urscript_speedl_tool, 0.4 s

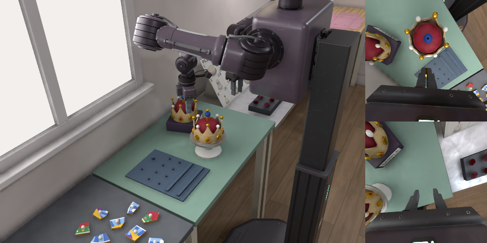R 218 784 1478, 0 100 0, 75 0 66, 36. L -13 733 1237, 0 100 0, 18 0 -98, 3. Base. Camera 966, -3 54 84, 100 5 0

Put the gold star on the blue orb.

speedl(in_tool([0.000, 0.001, 0.000, 0.00, 0.00, 0.00]), a=5) # right
rq_move(172) # right
speedl(in_tool([0.173, -0.009, -0.043, 0.00, 0.00, 0.50]), a=5) # left
rq_move(243) # left
set_base([0.000, 0.000, 0.000])
